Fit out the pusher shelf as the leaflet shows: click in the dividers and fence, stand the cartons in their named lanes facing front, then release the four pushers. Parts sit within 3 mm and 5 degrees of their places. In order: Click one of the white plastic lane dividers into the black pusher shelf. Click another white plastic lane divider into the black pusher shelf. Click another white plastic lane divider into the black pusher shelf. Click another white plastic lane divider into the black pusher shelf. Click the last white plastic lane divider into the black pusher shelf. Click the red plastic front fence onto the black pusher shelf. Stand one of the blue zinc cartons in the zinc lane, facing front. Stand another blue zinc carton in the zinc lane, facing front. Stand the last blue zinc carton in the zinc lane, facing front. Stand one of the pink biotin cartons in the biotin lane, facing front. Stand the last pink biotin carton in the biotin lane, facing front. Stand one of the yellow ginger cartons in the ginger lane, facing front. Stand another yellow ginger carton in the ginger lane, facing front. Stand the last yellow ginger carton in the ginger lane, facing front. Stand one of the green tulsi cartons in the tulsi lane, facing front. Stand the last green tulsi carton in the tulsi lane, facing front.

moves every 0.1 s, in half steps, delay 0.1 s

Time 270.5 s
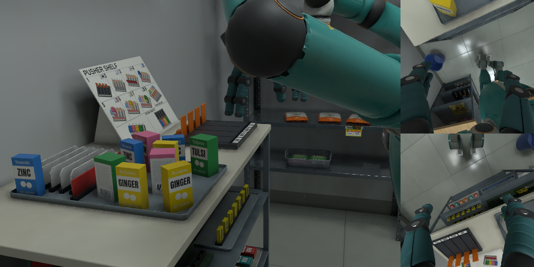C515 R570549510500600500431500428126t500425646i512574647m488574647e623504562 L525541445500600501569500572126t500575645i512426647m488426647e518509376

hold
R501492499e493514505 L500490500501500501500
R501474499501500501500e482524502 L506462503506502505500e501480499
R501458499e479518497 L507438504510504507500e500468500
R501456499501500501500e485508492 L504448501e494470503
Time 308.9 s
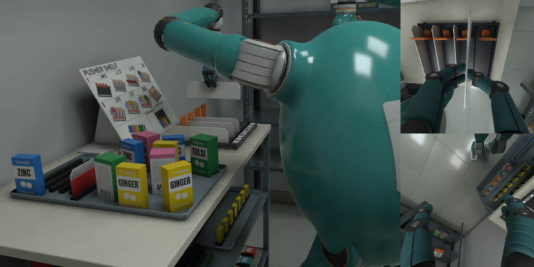C515 R614541589500600500406500465126t500425646i512574647m488574647e685503597 L508557615496600493537508593000t500506644i512493646m488492646e479513554

L503576503
L500574500
L500564500
L501546499t500473483i500524487
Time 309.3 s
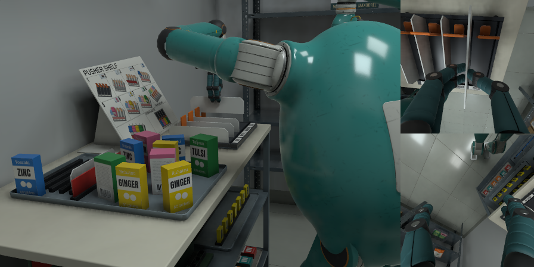C515 R613541589500600500406500465126t500425646i512574647m488574647e685503597 L509572618496600493534508594000t500506644i512492646m488492646e480520555

L501528499
L500510500
L500504500
hold
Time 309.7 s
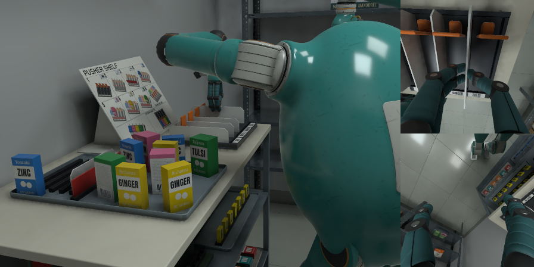C515 R613541589500600500406500465126t500425646i512574647m488574647e685503597 L509578618496600493534508594000t500506644i512493646m488492646e479524555

hold
L499508501500498500500
L499516501499498501500
L500520503
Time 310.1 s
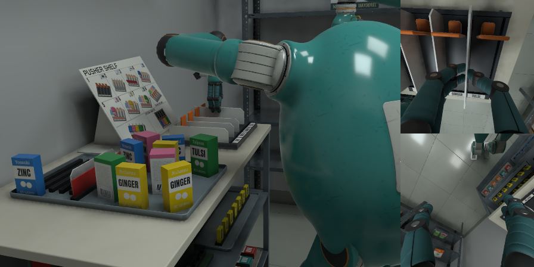C515 R613541589500600500406500465126t500425646i512574647m488574647e685503597 L509580618496600493533508594000t500506644i512493646m488492646e479524555

L501518501
L500520500
L500522500
L501524499
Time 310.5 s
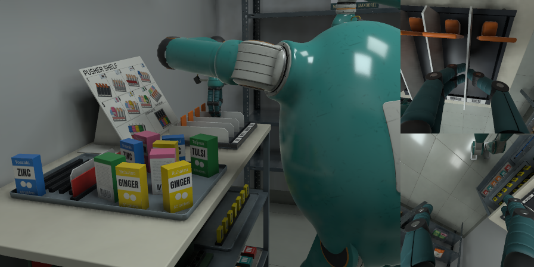C515 R613541589500600500406500465126t500425646i512574647m488574647e685503597 L509584618496600492533509594000t500506644i512493646m488493646e479526556

L501522499
L501508499
L501494499
L501492499
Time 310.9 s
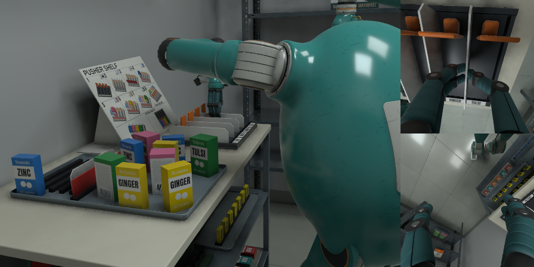C515 R613541589500600500406500465126t500425646i512574647m488574647e685503597 L509585618496600493533509594000t500506644i512493646m488493646e480527556

L501492499
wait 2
L501496499t500479488i500518491m500518491
L501498499t500493496i500506497m500506497
Lt500501500i500499500m500499500
